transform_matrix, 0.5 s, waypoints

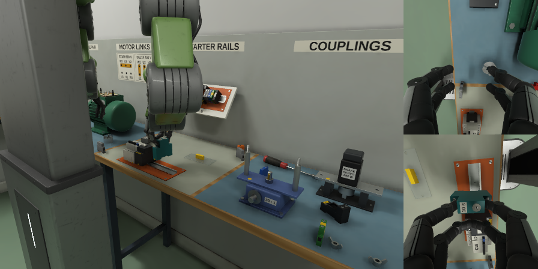R 319 105 116, 0 -1 -100, -100 6 0, 38, tips 19 -26 146, 18 28 147, -18 6 140, -18 -4 139. L 292 547 140, 0 0 -100, 100 0 0, 61, tips 19 38 147, 18 -39 147, -18 -39 147, -18 38 147. Base. Camera -328 -606 439, 75 58 -30, 62 -79 1
right matrix: -0.063 -0.998 0.001 0.319 -0.998 0.063 -0.014 0.105 0.014 -0.002 -1.000 0.116; gripper: 0.038; thumb: 0.019 -0.026 0.146; index: 0.018 0.028 0.147; middle: -0.018 0.006 0.140; ring: -0.018 -0.004 0.139
left matrix: 0.003 1.000 -0.004 0.292 1.000 -0.003 0.000 0.547 0.000 -0.004 -1.000 0.140; gripper: 0.061; thumb: 0.019 0.038 0.147; index: 0.018 -0.039 0.147; middle: -0.018 -0.039 0.147; ring: -0.018 0.038 0.147
base: 0.000 0.000 0.000

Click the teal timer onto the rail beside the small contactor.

right matrix: -0.005 -1.000 -0.003 0.302 -1.000 0.005 0.000 0.152 0.000 0.003 -1.000 0.099; gripper: 0.023; thumb: 0.019 0.013 0.126; index: 0.018 -0.025 0.116; middle: -0.018 -0.020 0.122; ring: -0.018 0.021 0.122
left matrix: 0.003 1.000 -0.004 0.292 1.000 -0.003 0.001 0.547 0.001 -0.004 -1.000 0.139
